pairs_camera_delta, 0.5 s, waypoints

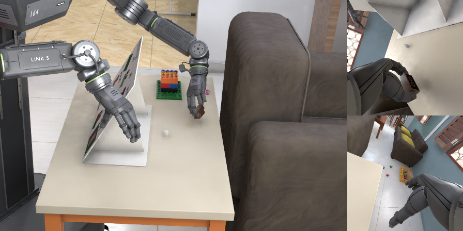R -132 36 1418, -5 89 45, 88 26 -40, 81, tips 13 -10 103, 18 89 104, 3 90 105, -11 90 102, -24 88 86. L 85 -19 1990, 25 91 32, 39 -40 83, 44, tips 13 -9 105, 20 -66 106, 6 -66 106, -8 -34 52, -18 -34 47. Base. Camera 923, 5 -89 -45

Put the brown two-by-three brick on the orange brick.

R: position x=+0 y=+0 z=+0 rotation rx=+0.0 ry=+0.0 rz=-0.1 | L: position x=-4 y=+3 z=+4 rotation rx=-13.5 ry=+14.2 rz=-28.3 grip=-15 thumb thumb_x=+1 thumb_y=-6 thumb_z=+0 index index_x=+0 index_y=+2 index_z=+0 middle middle_x=-1 middle_y=+3 middle_z=-1 ring ring_x=+0 ring_y=-1 ring_z=+0 little little_x=+0 little_y=+0 little_z=-1 | base forward=+0 left=+0 turn_left=+0.0
